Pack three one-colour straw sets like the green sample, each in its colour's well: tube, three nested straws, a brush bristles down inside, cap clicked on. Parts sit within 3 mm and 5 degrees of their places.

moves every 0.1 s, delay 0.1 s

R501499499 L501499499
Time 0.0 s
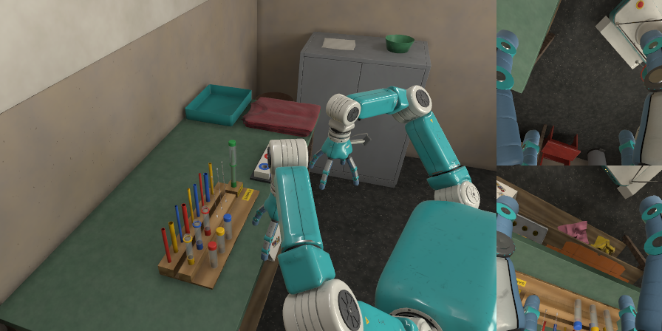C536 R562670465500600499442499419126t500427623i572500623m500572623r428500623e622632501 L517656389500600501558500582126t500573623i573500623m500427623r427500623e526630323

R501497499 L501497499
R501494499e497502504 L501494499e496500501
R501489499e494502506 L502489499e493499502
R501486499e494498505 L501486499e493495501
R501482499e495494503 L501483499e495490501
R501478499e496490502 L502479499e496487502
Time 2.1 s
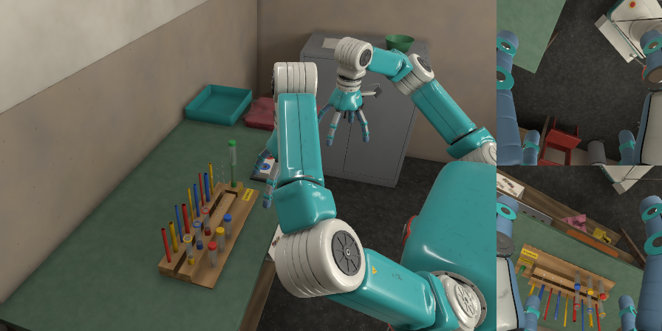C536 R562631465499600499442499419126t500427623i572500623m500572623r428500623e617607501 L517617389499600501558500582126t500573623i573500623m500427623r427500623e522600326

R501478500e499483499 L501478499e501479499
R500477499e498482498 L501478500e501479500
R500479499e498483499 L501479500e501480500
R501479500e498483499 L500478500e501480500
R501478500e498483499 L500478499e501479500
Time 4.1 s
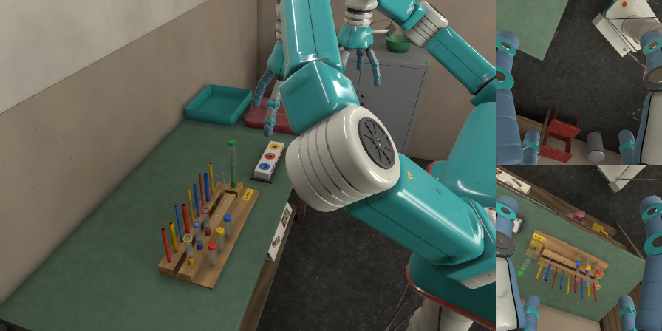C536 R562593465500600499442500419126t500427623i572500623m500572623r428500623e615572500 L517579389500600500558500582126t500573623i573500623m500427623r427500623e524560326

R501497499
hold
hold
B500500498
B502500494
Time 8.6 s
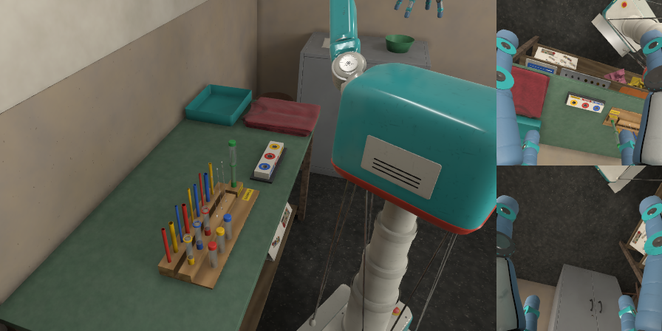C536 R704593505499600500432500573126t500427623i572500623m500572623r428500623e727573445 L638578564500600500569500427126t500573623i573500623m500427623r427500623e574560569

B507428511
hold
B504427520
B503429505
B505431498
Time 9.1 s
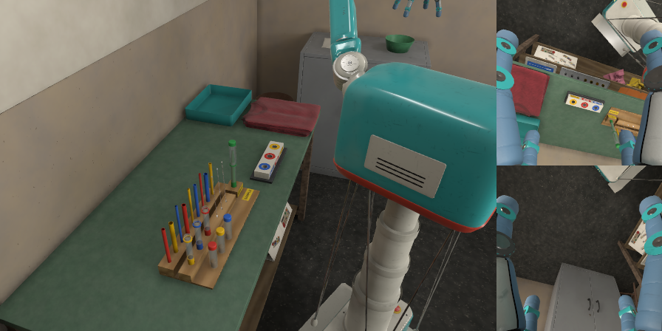C536 R703593509499600500429500570126t500427623i572500623m500572623r428500623e728573451 L634578565501600500572500430126t500573623i573500623m500427623r427500623e571560568

B508430517
L502500501 B511431544
R494498502 B512431559
L493497498 B512433566
R499498498 B513434571
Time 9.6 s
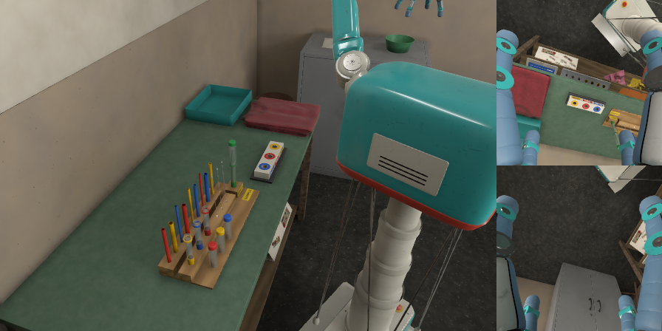C536 R705593512499600499428500570126t500427623i572500623m500572623r428500623e731573453 L636579567500600500572500431126t500573623i573500623m500427623r427500623e573560570

L501499500 B514436578
B516437586
R498499501500499500500 B517439590
B518442592
B519445596
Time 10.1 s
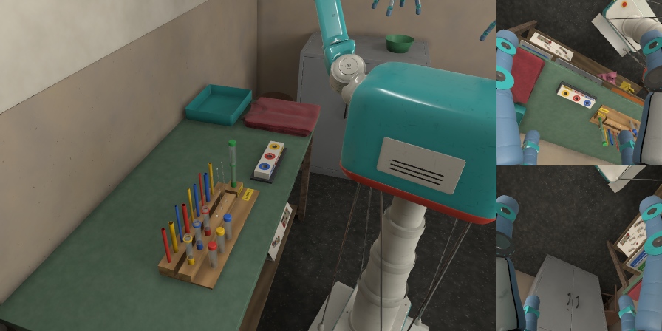C536 R697592529499600500416500555126t500427623i572500623m500572623r428500623e733572477 L619578571501600500584500445126t500573623i573500623m500427623r427500623e556560562

B521447602
R498499502 B522449605
B523452608
L499499499 B524455608
B525459610
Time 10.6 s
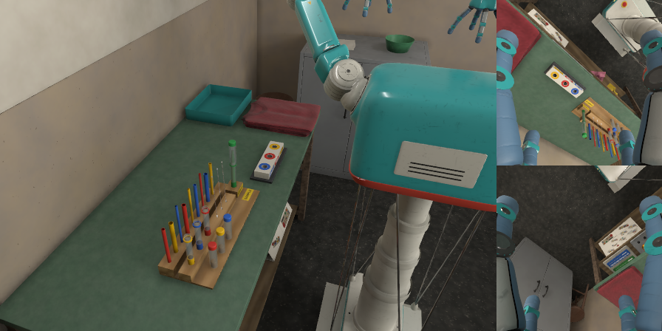C536 R681592551499600499405500530126t500427623i572500623m500572623r428500623e729572510 L594578571500600500595500469126t500573623i573500623m500427623r427500623e536560546

B526461614
R499500501 L499499501500499500500 B525464616
R499499500 B524467615
B522471613
B521474614
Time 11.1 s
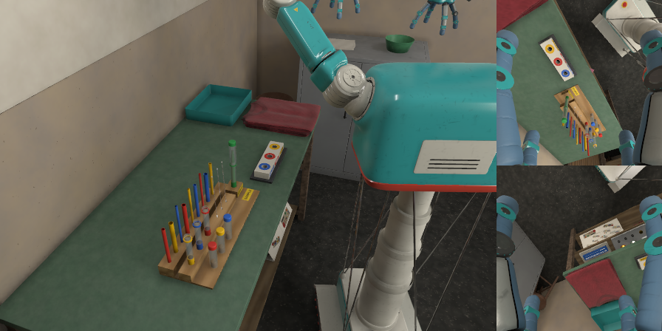C536 R658593571499600499400500503126t500427623i572500623m500572623r428500623e714573549 L570578566500600500600500497126t500573623i573500623m500427623r427500623e520560524

B519478614
R499499499 B519481612
B518485609
B518488607
B518491605
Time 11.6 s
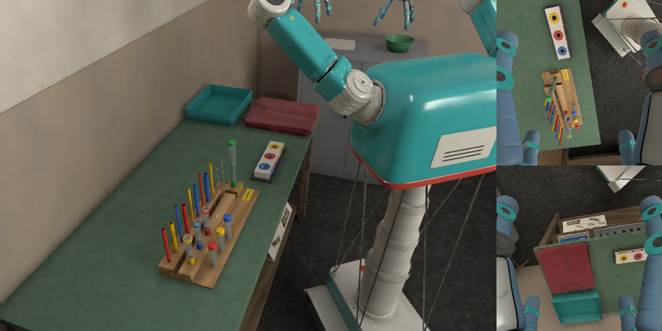C536 R626592587500600499405499470126t500427623i572500623m500572623r428500623e689572582 L544578552500600501595500531126t500573623i573500623m500427623r427500623e511560499

B519494599
B518498592
B518500585
B517503575
L500499500 B517506564
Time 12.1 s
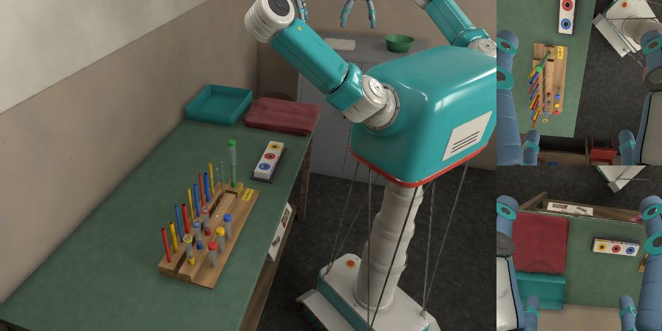C536 R594592589500600499418500443126t500427623i572500623m500572623r428500623e656573603 L526578532500600501582500558126t500573623i573500623m500427623r427500623e511560471

B516508555
L499499500500501500500 B515510544
B513511533
L501498501 B511513523
R501499500500501500500 B509514516
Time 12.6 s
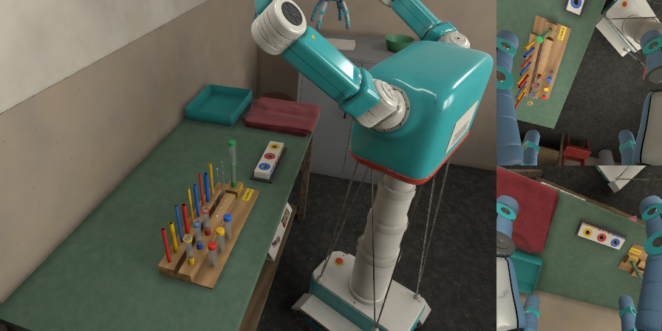C536 R570592586500600499433500426126t500427623i572500623m500572623r428500623e627573613 L516578515500600501567500574126t500573623i573500623m500427623r427500623e515560452

R502499500 L501499501 B506516509
B503517502
B501517502
L503497497
hold
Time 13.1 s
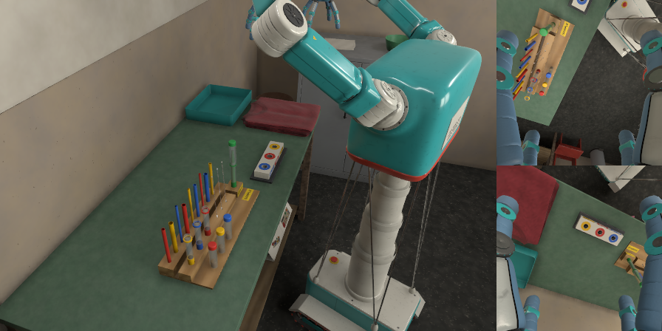C536 R562593586501600499437500423126t500427623i572500623m500572623r428500623e618572617 L512578513500600500563500578126t500573623i573500623m500427623r427500623e515560449

hold
hold
hold
hold
R508508497500497500500e510498506 L491498486500495500500t500497500i497500500m500503500r503500500e503498487 B500500500
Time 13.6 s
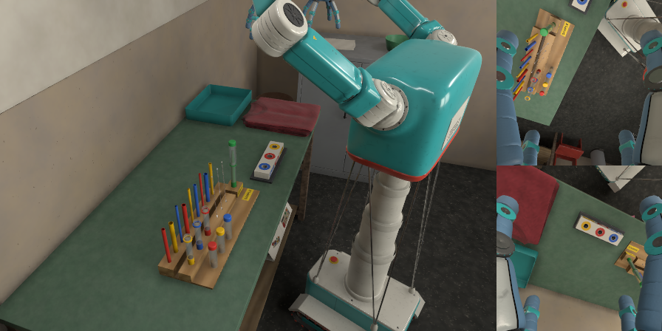C536 R562592586500600499437500423126t500427623i572500623m500572623r428500623e618573617 L512578513500600501563500578126t500573623i573500623m500427623r427500623e515560450

R517518495500493500500e519495511 L482497472500490500500t500489500i489500500m500511500r511500500e506497474
R521524494500491500500e525494513 L474499462500488500500t500488500i488500500m500512500r512500500e507500466
R524525491501491500500e524495511 L474503455500488500500t500490500i489500500m500511500r511500500e506504463
R522522490501492501500e517500510 L475513453500488500500t500493500i489500500m500511500r511500500e503512462
R516519493500492500500e511505509 L475524458500487500500t500494500i489500500m500511500r511500500
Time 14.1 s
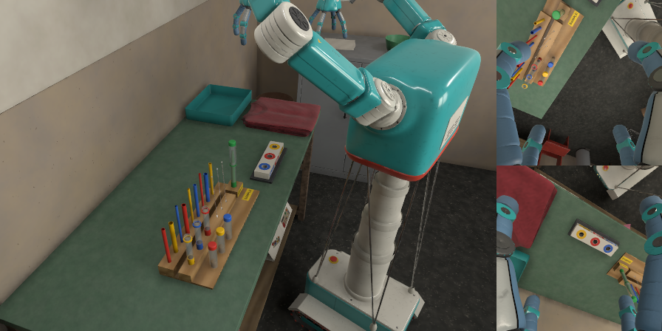C536 R570602584500600500446500416126t500427623i572500623m500572623r428500623e627570622 L502579499500600501550500587108t500561623i561500623m500439623r439500623e517560437

R507511498 L475532464500488500500t500495500i489500500m500511500r511500500
L478536466500488500500t500495500i489500500m500511500r511500500
R502498498 L482537466499488501500t500493500i489500500m500511500r511500500
R503498498 L483538468500488501500t500492500i489500500m500511500r511500500
R502498500 L482540471500488500500t500491500i488500500m500512500r512500500
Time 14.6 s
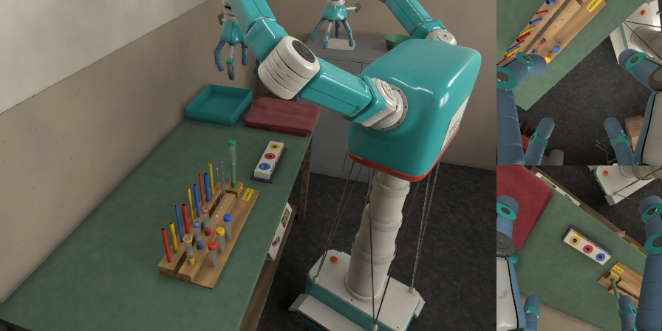C536 R574608582500600500452500412126t500427623i572500623m500572623r428500623e630572624 L490596478500600500529500596084t500552624i545500624m500455624r455500624e519572418

R501499501 L482542473500489500500t500491500i488500500m500512500r512500500
L483542472500489500500t500491500i487500500m500513500r513500500
L484542471500488500500t500488500i488500500m500512500r512500500
L484542470500488500500t500487500i494500500m500506500r506500500
L483542471499488500500t500487499i495500499m500505499r505500499
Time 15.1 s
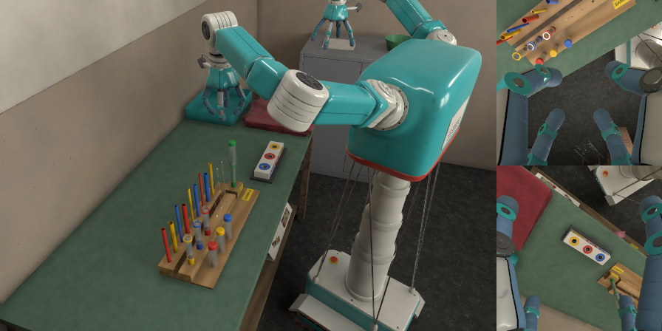C536 R575608582500600500452500412126t500427623i572500623m500572623r428500623e630572624 L481619463500600501507499600053t500538624i528500624m500472624r472500624e522583406

L482541471499488500500t500496499i492500498m500508498r508500498
R500499500 L482540470500488501500t500488495i479500491m500521491r521500491
L482540469500488501500t500498499i498500499m500502499r502500499
L481539468500488501500t500489497i489500495m500511495r511500495
L480538468500488500500t500502502i510500504m500490504r490500504
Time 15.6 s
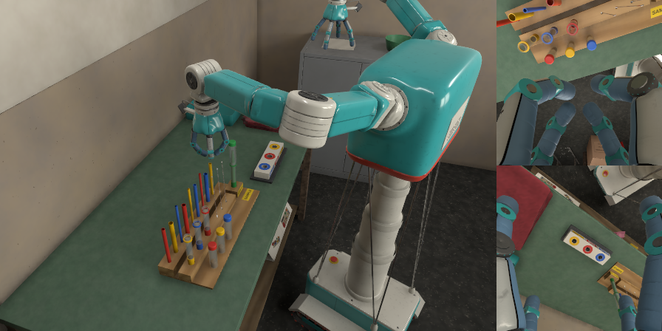C536 R574608582500600500452500412126t500427623i572500623m500572623r428500623e630572624 L471642447500600500484500599021t500522621i513500619m500487619r487500619e526588400

L479536467500488500500t500500501i501500501m500499501r499500501
L477535467500488500500t500504503i510500504m500490504r490500504
L477535466500488501500
L479538470500490501500t500501501
L483540475500493501500
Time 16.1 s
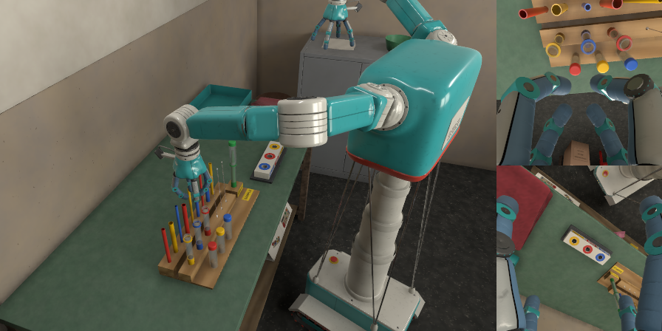C536 R574608582500600500452500412126t500427623i572500623m500572623r428500623e630572624 L461660431501600500465500594028t500523623i519500622m500481622r481500622e524590401

L489538484500496500500
L495531491
L499517497
L500505499
hold
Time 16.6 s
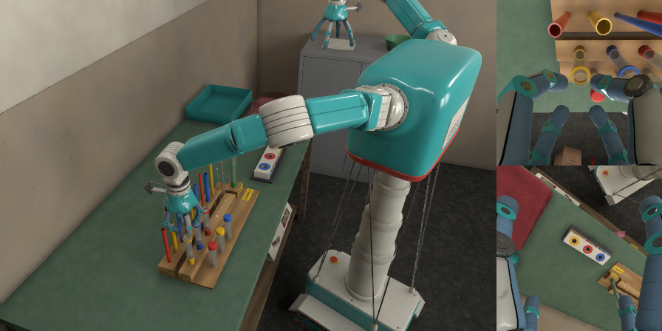C536 R574608582500600500452500412126t500427623i572500623m500572623r428500623e630572624 L454680421501600500456500590033t500523623i523500623m500477623r477500623e517594407

L501498500
hold
hold
R501498499 L501497500
hold
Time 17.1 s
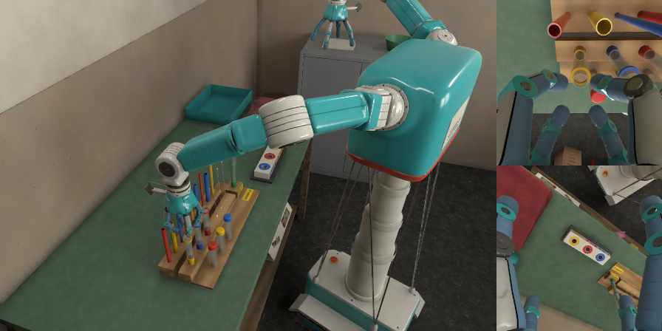C536 R574608582500600500452500412126t500427623i572500623m500572623r428500623e630572624 L454680421500600500456500590033t500523623i523500623m500477623r477500623e517594407

hold
hold
L502509499
L503520499
L503525499
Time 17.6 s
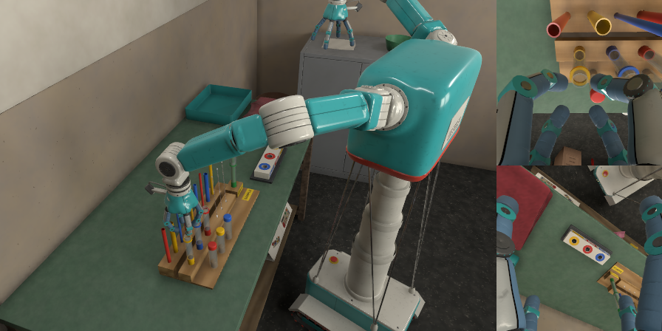C536 R575607582500600500452500412126t500427623i572500623m500572623r428500623e630571624 L455681421500600500456500590033t500523623i523500623m500477623r477500623e517594407

L502524500
R501498500 L501522500
L501519500
L501511499
hold
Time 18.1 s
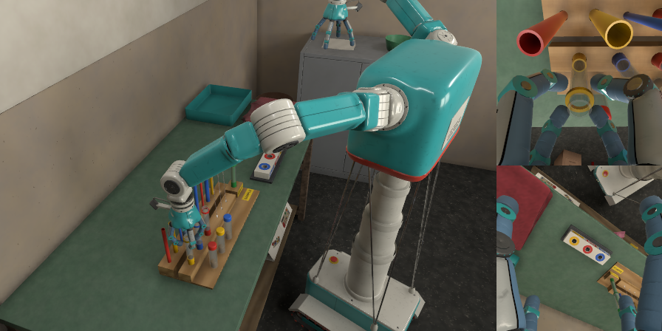C536 R575607582500600500452500412126t500427623i572500623m500572623r428500623e630571624 L455694421501600500456500590033t500523623i523500623m500477623r477500623e513599410

hold
hold
L500499500t500495500i495500500m500505500r505500500
hold
Lt500495500i495500500m500505500r505500500
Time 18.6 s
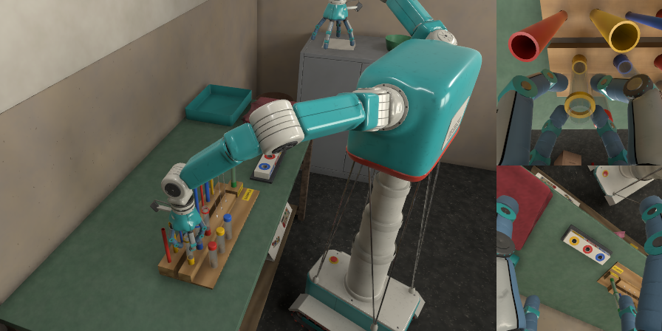C536 R575607582500600500452500412126t500427623i572500623m500572623r428500623e630571624 L455695421500600500456500590031t500522623i522500623m500478623r478500623e513599411

Lt500495500i495500500m500505500r505500500
Lt500497499i495500498m500505498r505500498
Lt500487494i482500491m500518491r518500491
Lt500497498i496500498m500504498r504500498
Lt500492496i488500494m500512494r512500494
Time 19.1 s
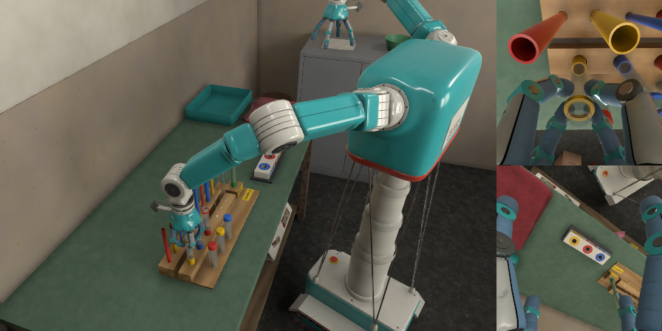C536 R574607582500600500452500412126t500427623i572500623m500572623r428500623e630571624 L455695421500600500456500590016t500515622i515500622m500486622r486500622e512599411

Lt500485492i479500488m500521488r521500488
Lt500481488i473500482m500527482r527500482
L501492500
L501480500t500482489i475500483m500525483r525500483
L500468500t500483490i475500484m500524484r524500484
L501460500i476500484
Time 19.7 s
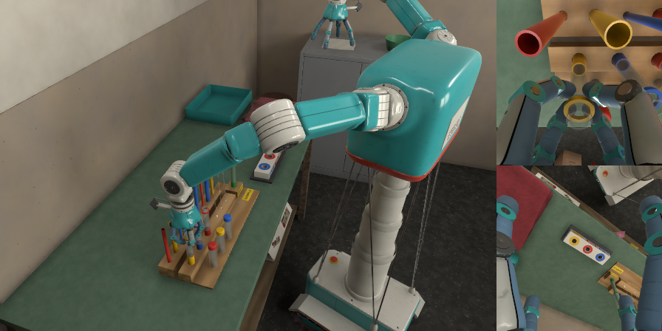C536 R574607582500600500452500412126t500427623i572500623m500572623r428500623e630571624 L455692421500600500456500590013t500513622i513500622m500487622r487500621e514598409

L501454501
L502448502
L504444505
L506444508
L509447513
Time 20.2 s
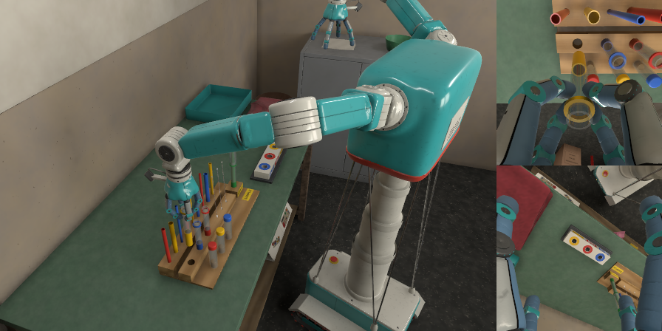C536 R574607582500600500452500412126t500427623i572500623m500572623r428500623e630571624 L456667423500600500456500590013t500513622i513500622m500487622r487500622e522592402

L513451521
L519464530
L525484539
L528501543
L527512545
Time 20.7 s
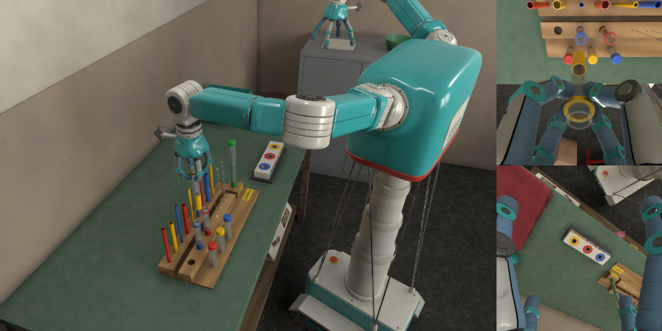C536 R575607582500600500452500412126t500427623i572500623m500572623r428500623e630571624 L464646436500600500456500590013t500513622i513500622m500487622r487500622e526589399

L527516545
L526515545502500499500
L525513546e486496516
L524512547502500499500e484494520
L523510548502500500500
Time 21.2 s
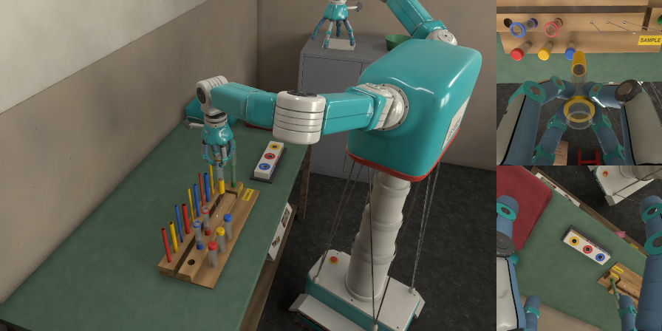C536 R575607582500600500452500412126t500427623i572500623m500572623r428500623e630571624 L478654461501600501456499590013t500513622i513500622m500487622r487500622e522588404

L523510547502500499500
L522509548502500499500
L522508548
L522507549502500500500
L521507549e482496541
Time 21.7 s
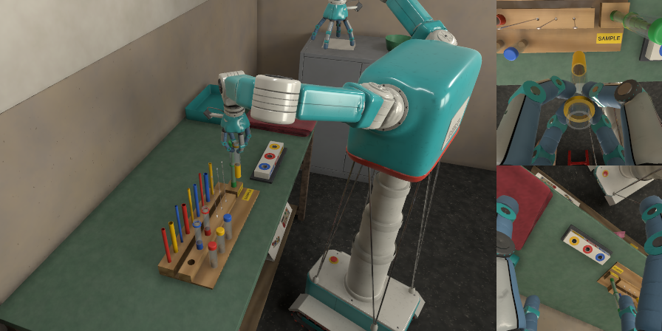C536 R574607582500600500452500412126t500427623i572500623m500572623r428500623e630572624 L489660487502600504456497590013t500513622i513500622m500487622r487500622e511586419

L521507549502500499500e484496544
L521507548502500499500e487497545
L522507549502500500500
L522507548502500500500
L522508548502500499500
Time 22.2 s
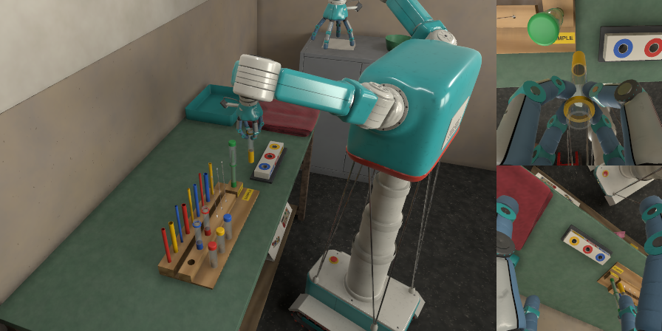C536 R574607582500600500452500412126t500427623i572500623m500572623r428500623e630571624 L500664514503600507456495590013t500513622i513500622m500487622r487500622e502585443

R501499499 L521509548502500499500
L522510548502500500500
L522511547502500500500
L522511547502500500500e507509548
L522513546502500500500e510510547
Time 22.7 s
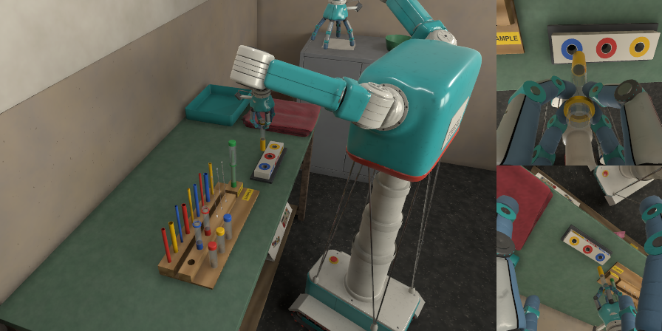C536 R575607582500600500452500412126t500427623i572500623m500572623r428500623e630571624 L511670541504599510456493590013t500513622i513500622m500487622r487500622e501589469

L523515546502500500500
L523517546503500499500
L520519539
L515521528
L509516517
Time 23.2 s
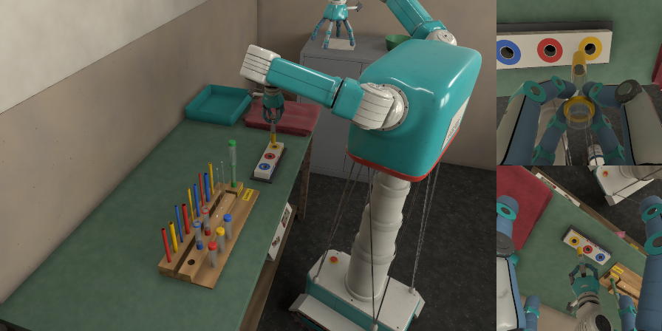C536 R575607583500600500452500412126t500427623i572500623m500572623r428500623e630572624 L522680565505599513456491589013t500513622i513500622m500487622r487500622e507598493

L504507507
hold
hold
hold
hold
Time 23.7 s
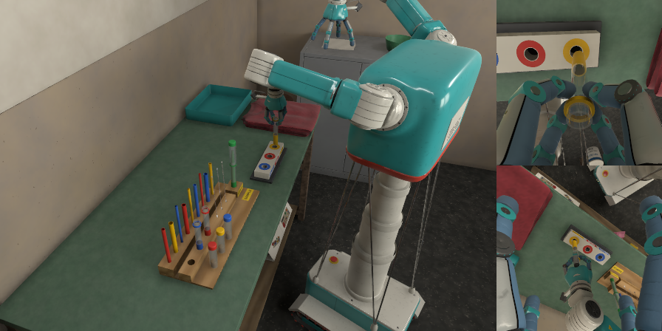C536 R575607582500600500452500412126t500427623i572500623m500572623r428500623e630572624 L525684570505599513456490589013t500513622i513500622m500487622r487500622e509602498

Lt500484490i476500485m500523485r523500485
L500499498
hold
hold
hold
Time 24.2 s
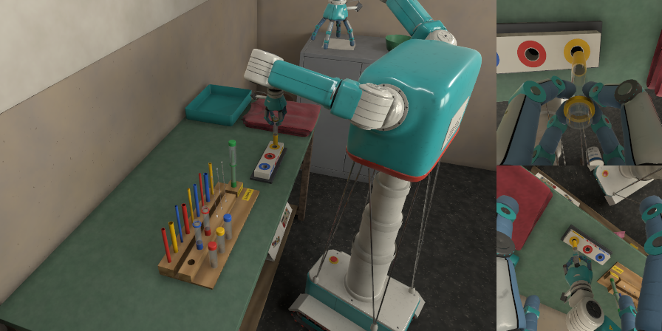C536 R575607582500600500452500412126t500427623i572500623m500572623r428500623e630572624 L524684570505599513456490589013t500513622i513500622m500487622r487500622e509602498

L499503499
L498507499
L499507499
L500505499
L501505499
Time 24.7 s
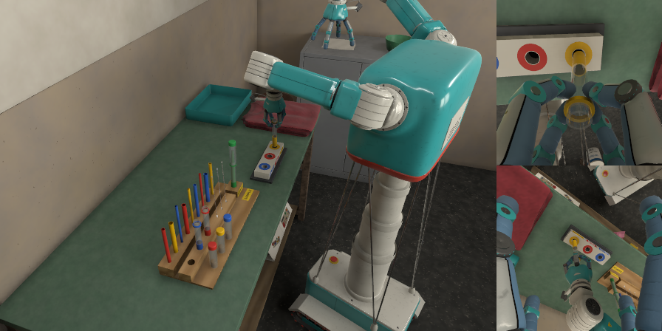C536 R574607582500600500452500412126t500427623i572500623m500572623r428500623e630572624 L524687570505599513456490589013t500513622i513500622m500487622r487500622e509603498

L501506499
L501504499
hold
hold
hold
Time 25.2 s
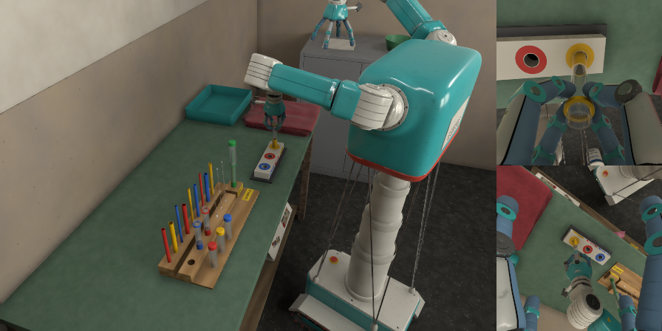C536 R574607582500600500452500412126t500427623i572500623m500572623r428500623e630572624 L524690569505599513456490589013t500513622i513500622m500487622r487500622e509605499

L501499503497500502500
L502499507493500503500
L504500509492500503500
L504502508493500502500
L503506504495500502500
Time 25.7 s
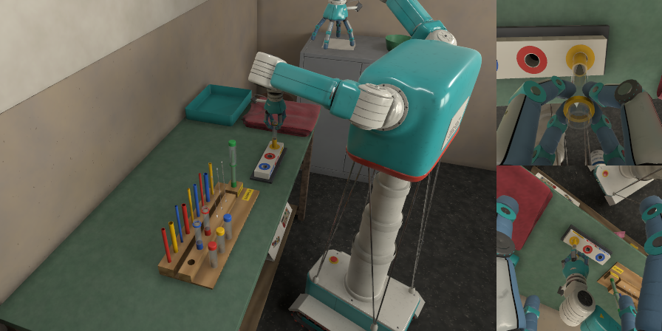C536 R575607583500600500452500412126t500427623i572500623m500572623r428500623e630572624 L524690572502600505456496590013t500513622i513500622m500487622r487500622e513606504

L502510502497500501500
L501509501498500501500
L501505500
hold
hold
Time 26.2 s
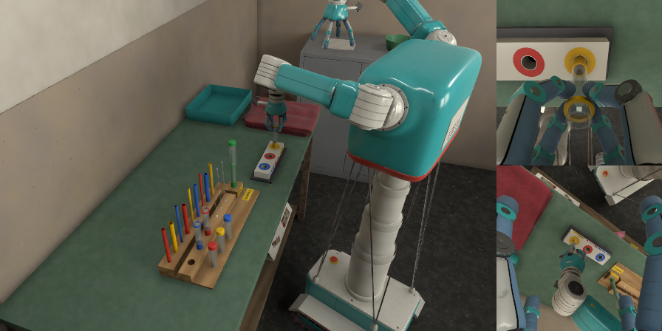C536 R575607583500600500452500412126t500427623i572500623m500572623r428500623e630572624 L525694573500600499456501590013t500513622i513500622m500487622r487500622e516610509

hold
hold
Lt500491496i487500493m500513494r513500494
Lt500499500i499500500m500501500r501500500
Lt500502500i501500500m500499500r499500500
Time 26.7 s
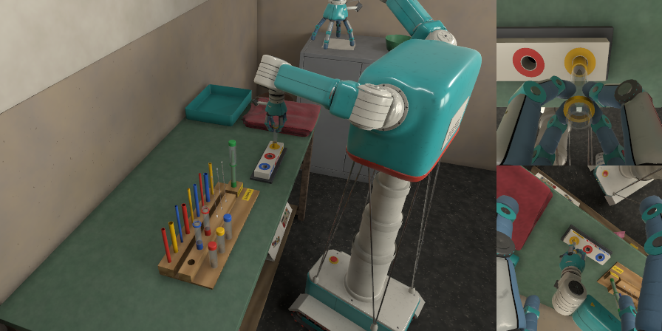C536 R575607582500600500452500412126t500427623i572500623m500572623r428500623e630572624 L525695573500600499456501590014t500514622i514500622m500486622r487500622e516610509

Lt500503500i502500500m500498500r498500500
Lt500503499i503500499m500497499r497500499
Lt500505500i506500500m500494500r494500500
Lt500505500i506500500m500494500r494500500
Lt500504501i505500501m500495501r495500501
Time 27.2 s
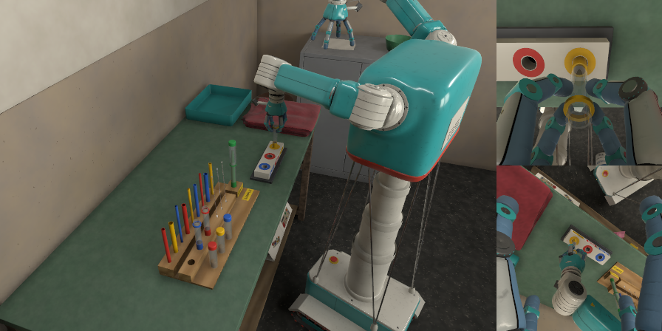C536 R574607582500600500452500412126t500427623i572500623m500572623r428500623e630572624 L525695573500600499456501590022t500518622i518500622m500483622r483500622e516610509

Lt500503501i503500501m500497501r497500501
Lm500498501r498500501
L500492499
L500480500
L500470498
